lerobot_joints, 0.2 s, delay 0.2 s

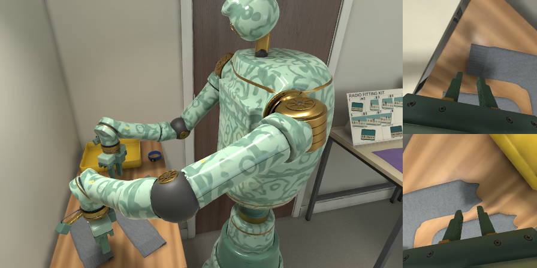R joints 39 5 -19 76 141 139 -3, 517 -177 66, 1 0 -100, -54 -84 0, 30. L joints 81 22 -101 70 108 -84 97, 532 144 67, 1 1 -100, 38 -92 0, 31. Torso joints 425. Base. Camera 368 690 696, -19 -86 -48, -98 22 0
{"right_j1.pos": 39.0, "right_j2.pos": 4.5, "right_j3.pos": -18.9, "right_j4.pos": 76.4, "right_j5.pos": 141.3, "right_j6.pos": 139.4, "right_j7.pos": -2.6, "right_grip.pos": 27, "left_j1.pos": 80.7, "left_j2.pos": 21.9, "left_j3.pos": -101.4, "left_j4.pos": 69.7, "left_j5.pos": 107.5, "left_j6.pos": -83.9, "left_j7.pos": 96.9, "left_grip.pos": 28, "t1.pos": 425.0, "forward.pos": 0.0, "left.pos": 0.0, "turn_left.pos": 0.0}

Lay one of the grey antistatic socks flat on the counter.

{"right_j1.pos": 40.1, "right_j2.pos": -0.9, "right_j3.pos": -11.6, "right_j4.pos": 64.8, "right_j5.pos": 141.9, "right_j6.pos": 125.3, "right_j7.pos": -0.4, "right_grip.pos": 27, "left_j1.pos": 75.6, "left_j2.pos": 14.5, "left_j3.pos": -99.7, "left_j4.pos": 53.3, "left_j5.pos": 106.2, "left_j6.pos": -80.7, "left_j7.pos": 88.3, "left_grip.pos": 28, "t1.pos": 424.6, "forward.pos": 0.2, "left.pos": 0.0, "turn_left.pos": 0.0}
